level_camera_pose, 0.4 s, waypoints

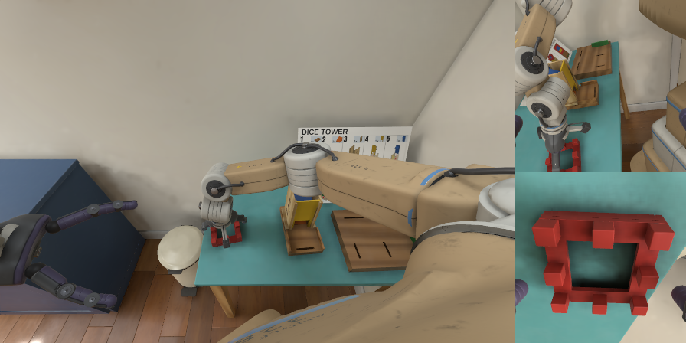R -111 639 357, -7 94 33, -98 0 -21, 121, tips 0 -69 146, 0 69 147. L -225 326 140, 89 43 18, 10 22 -97, 126, tips 0 75 146, 0 -74 147. Base. Camera 693, 0 72 69, 100 0 0
R472660339493594533402500479121t500500500i500500500 L444582285589543518510522403126t500500500i500500500 B500500500

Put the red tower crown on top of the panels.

R472668339493594534402500479111t500505500i500494500
